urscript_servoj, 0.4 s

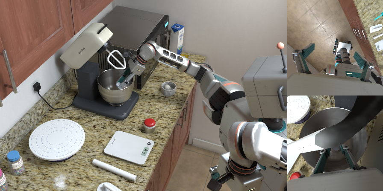R joints 131 121 -103 100 -128 94 140, 365 -795 1063, 61 -12 -78, -18 -98 2, 35. L joints 159 27 -129 68 -99 151 149, 451 289 1444, 0 0 -100, 0 -100 0, 144. Torso joints 323. Camera 876 674 2262, -31 -70 -64, -92 40 2
servoj([2.2927, 2.1045, -1.7892, 1.7382, -2.2378, 1.6365, 2.4415]) # right
rq_move(194) # right
servoj([2.7802, 0.4650, -2.2430, 1.1912, -1.7302, 2.6393, 2.6019]) # left
rq_move(0) # left
set_torso([0.323])

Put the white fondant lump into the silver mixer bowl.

servoj([2.2841, 2.0471, -1.8666, 1.6653, -2.2346, 1.6264, 2.3846]) # right
servoj([2.7830, 0.4627, -2.2471, 1.1878, -1.7309, 2.6437, 2.5953]) # left
set_torso([0.322])
